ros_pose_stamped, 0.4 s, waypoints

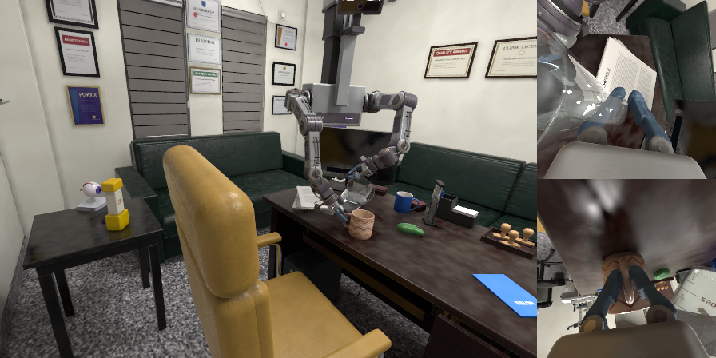R 422 -71 58, 33 57 -76, -86 51 0, 10. L 310 -1 220, -48 -61 -63, -85 17 50, 5. Base. Camera 1370 -629 578, -93 20 -32, 20 98 4
right_pose: {position: {x: 0.4218, y: -0.0710, z: 0.0584}, orientation: {x: -0.465, y: 0.813, z: 0.175, w: 0.303}}
right_gripper: {position: 0.0102}
left_pose: {position: {x: 0.3097, y: -0.0014, z: 0.2195}, orientation: {x: 0.644, y: -0.631, z: 0.045, w: 0.429}}
left_gripper: {position: 0.0048}
base: {forward: 0.0000, left: 0.0000, turn_left: 0.000}

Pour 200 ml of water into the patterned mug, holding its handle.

right_pose: {position: {x: 0.4222, y: -0.0710, z: 0.0586}, orientation: {x: -0.465, y: 0.813, z: 0.175, w: 0.303}}
right_gripper: {position: 0.0080}
left_pose: {position: {x: 0.3105, y: -0.0012, z: 0.2208}, orientation: {x: 0.644, y: -0.633, z: 0.049, w: 0.427}}
left_gripper: {position: 0.0002}
base: {forward: 0.0002, left: -0.0002, turn_left: 0.000}
